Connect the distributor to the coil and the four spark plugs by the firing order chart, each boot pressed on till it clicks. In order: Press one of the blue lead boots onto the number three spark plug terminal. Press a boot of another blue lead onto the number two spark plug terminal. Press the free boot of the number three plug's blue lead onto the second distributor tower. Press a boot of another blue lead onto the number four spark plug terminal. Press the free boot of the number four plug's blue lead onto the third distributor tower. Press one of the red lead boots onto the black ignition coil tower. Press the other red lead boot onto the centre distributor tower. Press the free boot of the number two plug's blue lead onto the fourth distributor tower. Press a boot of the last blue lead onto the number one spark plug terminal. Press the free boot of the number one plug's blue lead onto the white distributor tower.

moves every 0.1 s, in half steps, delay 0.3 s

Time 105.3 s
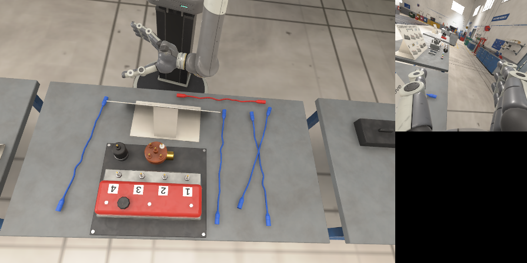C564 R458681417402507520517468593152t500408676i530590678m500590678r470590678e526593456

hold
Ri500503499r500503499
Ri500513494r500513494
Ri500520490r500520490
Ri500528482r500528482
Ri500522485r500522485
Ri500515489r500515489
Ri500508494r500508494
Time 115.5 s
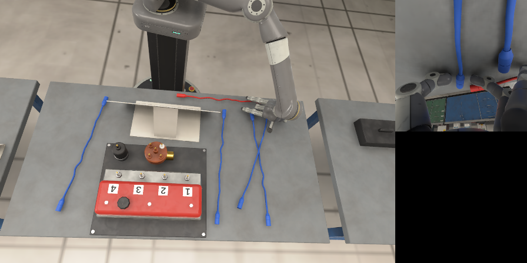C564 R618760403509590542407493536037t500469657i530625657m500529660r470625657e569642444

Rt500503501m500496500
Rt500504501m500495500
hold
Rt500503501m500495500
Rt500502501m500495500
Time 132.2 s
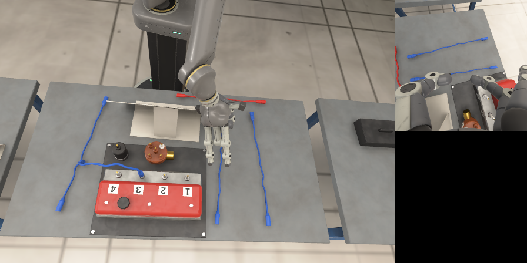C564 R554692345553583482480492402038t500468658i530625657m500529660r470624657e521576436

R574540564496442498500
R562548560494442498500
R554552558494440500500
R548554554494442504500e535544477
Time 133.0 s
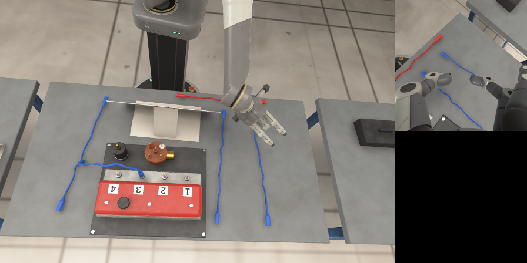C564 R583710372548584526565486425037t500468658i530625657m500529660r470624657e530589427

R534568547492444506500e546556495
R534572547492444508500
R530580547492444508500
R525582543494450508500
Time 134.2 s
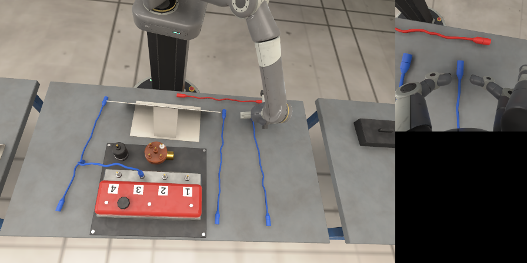C564 R597750394504590542600493505037t500468658i530625657m500529660r470624657e553621425

hold
R500512502
R500526504
R500536504
R500536504
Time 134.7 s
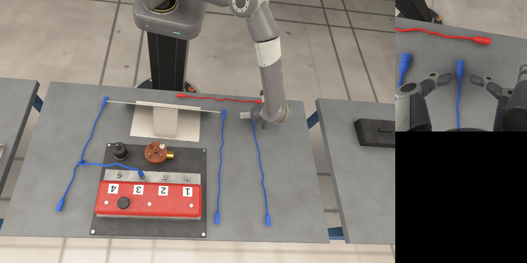C564 R597750394504591542600493505037t500468658i530625657m500529660r470624657e553622425

R500530504
R500520504
R500510502
hold
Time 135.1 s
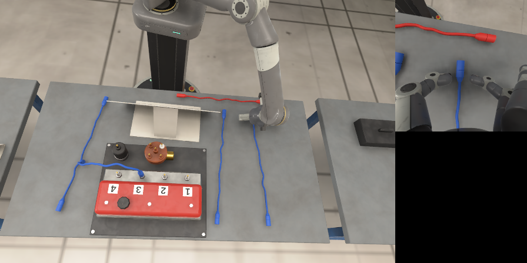C564 R597758395504590542600493505037t500468658i530625657m500529660r470624657e554627424

hold
Rt500505500m500495499
hold
Rm500495500
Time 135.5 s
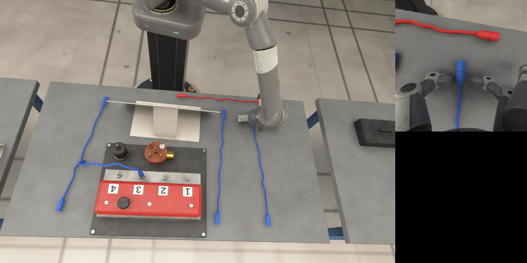C564 R597760395504591542600493505037t500469658i530625657m500529660r470624657e554628424

Rt500503500m500495500
Rt500503500m500495500
Rm500495500
Rt500503500m500495500
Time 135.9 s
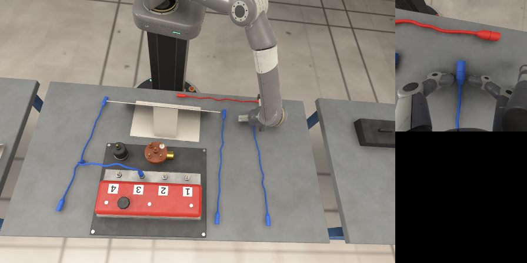C564 R597760395504591542600493505027t500473658i530625657m500523660r470624657e554628424

Rt500504500m500495500
Rm500495500
Rt500504500m500495500
Rt500499500m500499500
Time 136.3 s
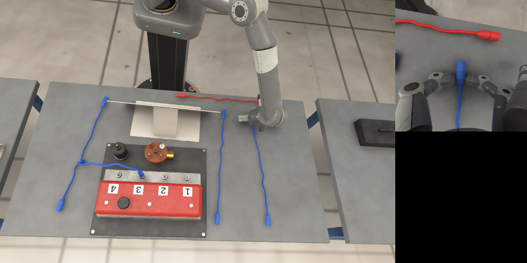C564 R597760395504591542600493505018t500476658i530625657m500517660r470624657e554628424

Rt500506497i500496503m500489494r500497503
Rt500513492i500493506m500479486r500493506
Rt500516491i500493506m500476484r500493506
Rt500512494i500492506m500483490r500492506
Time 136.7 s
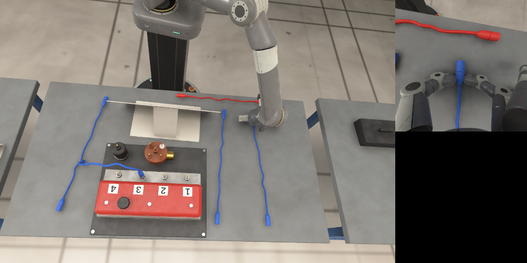C564 R597760395504591542600493505014t500477658i530624657m500515660r470624658e554628424

Rt500512495i500492506m500482490r500492506
Rt500514493i500492506m500479487r500492506
Rt500516492i500492505m500476485r500492506
Rt500517490i500492505m500473482
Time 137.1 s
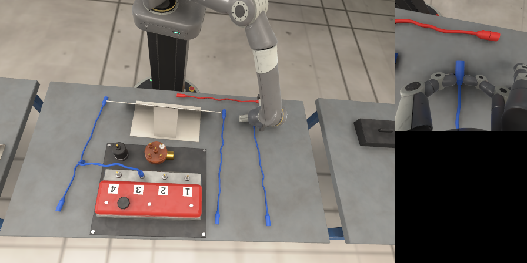C564 R597760395505591542600492505011t500479657i530615665m500514659r470619662e553628424

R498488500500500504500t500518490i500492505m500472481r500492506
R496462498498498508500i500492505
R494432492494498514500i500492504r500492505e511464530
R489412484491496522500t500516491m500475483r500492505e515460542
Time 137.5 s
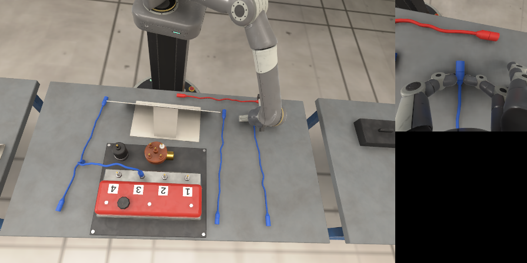C564 R597759395505591542600492505011t500479657i530605671m500514660r470615665e553627424

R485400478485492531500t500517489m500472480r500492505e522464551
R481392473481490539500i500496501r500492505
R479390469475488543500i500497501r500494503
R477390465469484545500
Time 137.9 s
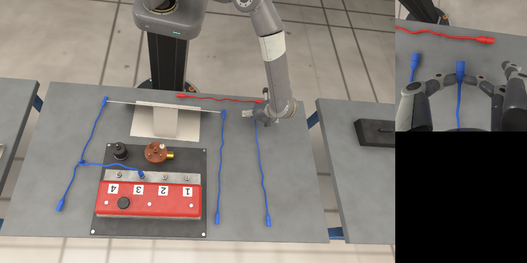C564 R594741391490593535599508508010t500480658i530597675m500514660r470605671e556618432

R475392465465482545500
R473396463463480543500r500497501e526494565
R469398461461476539500r500496502e524490569
R469398461461472535500e516480576
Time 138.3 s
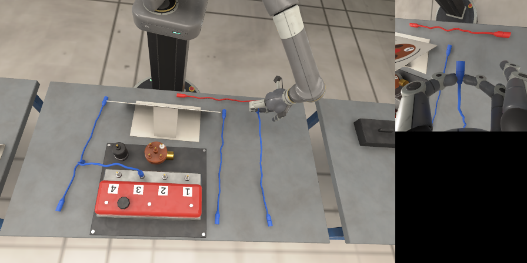C564 R588717384459590512591540513010t500480657i530594676m500514660r470599674e561612444

R465400459459468529500
R461400457459466523500
R458400453460464515500
R456402449464464507500
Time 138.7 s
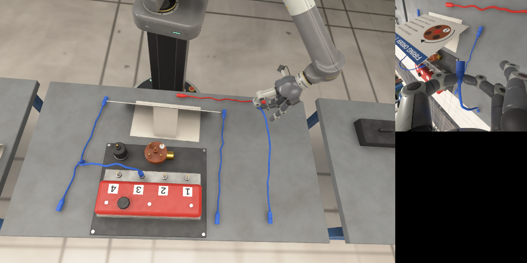C564 R581695374439576477575564514010t500480657i530594676m500514660r470596676e564606460

R452406446468468497500
R448410442472472489500e444422550
R442418434475472481500e435424534
R436428426481472475500e424424514
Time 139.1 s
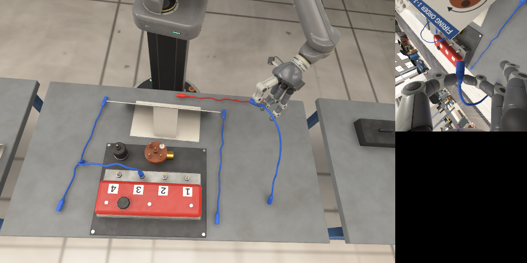C564 R571674362446563444569571513010t500480657i530594676m500514660r470595676e556591475

R435446424489466478500e414424491
R444468432496454490500e409430475
R448492442500446500500e417446471
R448510448502444506500
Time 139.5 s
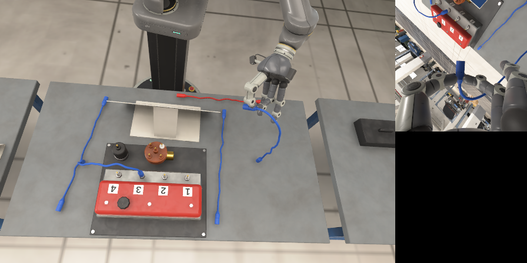C564 R559659346470561427576562520010t500480657i530594676m500514660r470595676e540574477

R442528452504450508500
R437544456506460504500
R431558458508474498500
R423570459508486494500
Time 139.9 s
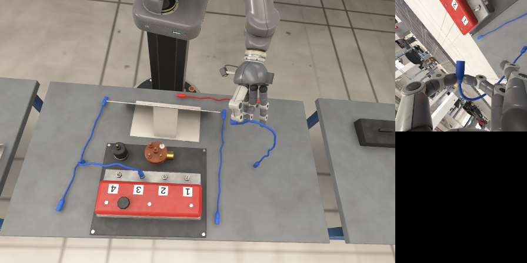C564 R548660334497562422561564548010t500480658i530594676m500514660r470595676e526566470

R419578461508496490500
R421584463510504488500e509532422
R421586465510510486500e505536416
R421586465507514484500e505544416
